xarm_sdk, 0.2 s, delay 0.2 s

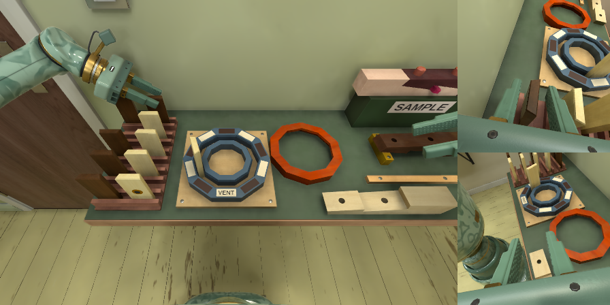R 354 -301 226, 11 83 -55, 99 -14 -1, 34. L 585 189 116, 0 -82 -58, -100 0 0, 34. Base. Head 0 54. Camera 152 0 472, 59 0 -81, 0 -100 0
right.set_servo_cartesian([354.4, -301.0, 225.8, -179.4, -56.5, 81.5])
right.set_gripper_position(262)
left.set_servo_cartesian([584.7, 189.4, 115.7, -179.6, -54.7, -90.5])
left.set_gripper_position(265)
base.move(0.0, 0.0, 0.0)
head.move(-0.1, 54.0)

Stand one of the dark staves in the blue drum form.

left.set_servo_cartesian([585.2, 189.4, 116.1, -179.6, -54.8, -89.9])
left.set_gripper_position(2)
head.move(-0.1, 53.9)
